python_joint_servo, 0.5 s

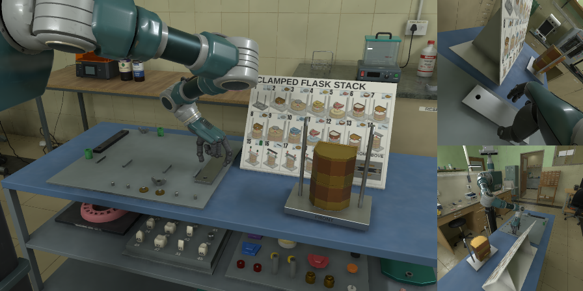R joints 65 40 -100 90 49 -97 149, 497 -249 893, -1 0 -100, 0 -100 0, 62, tips 15 8 125, 24 85 126, 6 85 125, -10 40 66, -22 39 59. Torso joints 848. Base. Camera -450 -585 1397, 86 29 -41, 31 -95 -2
arm.servo_j([1.132, 0.702, -1.737, 1.573, 0.859, -1.697, 2.604])
arm.gripper.move(0.062)
arm.move_thumb(0.015, 0.008, 0.125)
arm.move_index(0.024, 0.085, 0.126)
arm.move_middle(0.006, 0.085, 0.125)
arm.move_ring(-0.010, 0.040, 0.066)
arm.move_little(-0.022, 0.039, 0.059)
torso.move(0.848)
base.move(0.000, 0.000, 0.000)

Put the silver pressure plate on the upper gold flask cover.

arm.servo_j([1.110, 0.683, -1.736, 1.537, 0.843, -1.673, 2.615])
arm.gripper.move(0.065)
arm.move_thumb(0.015, 0.006, 0.124)
arm.move_index(0.024, 0.086, 0.126)
arm.move_middle(0.006, 0.087, 0.125)
arm.move_ring(-0.010, 0.041, 0.065)
arm.move_little(-0.021, 0.039, 0.059)
